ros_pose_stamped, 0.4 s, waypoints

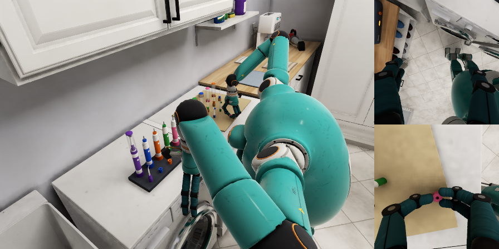R 239 -473 27, 1 0 -100, -85 53 -1, 9, tips 0 -14 129, 12 12 130, -12 11 130. L 246 312 277, 0 1 -100, 0 -100 -1, 126, tips 0 75 145, 12 -74 147, -12 -74 147. Base. Camera 120 717 772, 27 -79 -55, -96 -27 -7
right_pose: {position: {x: 0.2387, y: -0.4727, z: 0.0266}, orientation: {x: -0.483, y: 0.876, z: -0.004, w: 0.005}}
right_gripper: {position: 0.0087}
right_thumb: {thumb_x: 0.0000, thumb_y: -0.0143, thumb_z: 0.1287}
right_index: {index_x: 0.0115, index_y: 0.0115, index_z: 0.1299}
right_middle: {middle_x: -0.0115, middle_y: 0.0115, middle_z: 0.1300}
left_pose: {position: {x: 0.2457, y: 0.3122, z: 0.2772}, orientation: {x: -1.000, y: -0.001, z: 0.000, w: 0.005}}
left_gripper: {position: 0.1261}
left_thumb: {thumb_x: 0.0000, thumb_y: 0.0751, thumb_z: 0.1454}
left_index: {index_x: 0.0115, index_y: -0.0741, index_z: 0.1465}
left_middle: {middle_x: -0.0115, middle_y: -0.0741, middle_z: 0.1465}
base: {forward: 0.0000, left: 0.0000, turn_left: 0.000}

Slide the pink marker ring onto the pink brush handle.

right_pose: {position: {x: 0.2508, y: -0.4577, z: 0.0721}, orientation: {x: -0.483, y: 0.876, z: -0.004, w: 0.005}}
right_gripper: {position: 0.0047}
right_thumb: {thumb_x: 0.0000, thumb_y: -0.0126, thumb_z: 0.1279}
right_index: {index_x: 0.0115, index_y: 0.0099, index_z: 0.1293}
right_middle: {middle_x: -0.0115, middle_y: 0.0099, middle_z: 0.1294}
left_pose: {position: {x: 0.2458, y: 0.3121, z: 0.2771}, orientation: {x: -1.000, y: -0.001, z: 0.000, w: 0.005}}
base: {forward: 0.0000, left: -0.0001, turn_left: 0.000}
